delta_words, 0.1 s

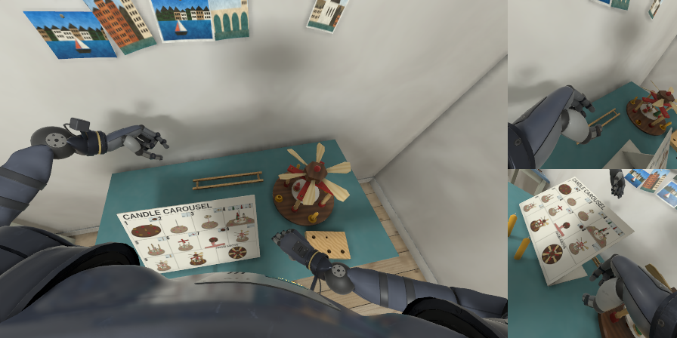R 89 702 126, -24 93 29, -71 -37 60, 16, tips 15 25 124, 15 69 126, 7 44 74, -9 40 66, -21 39 60. L -280 455 349, 69 71 -12, -16 -1 -99, 15, tips 15 -26 124, 15 -68 125, 6 -43 74, -10 -40 66, -21 -39 60. Base. Camera 817, 0 85 53, 100 0 0

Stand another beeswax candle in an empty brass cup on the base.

R left 26 near 16 tipaway 5 ccw 6 tipright 5 close 1t500500500i500501500m500500500r500500500l500500500 L right 0 close 1t500500500i500501500m500500500r500500500l500500500 B500500500
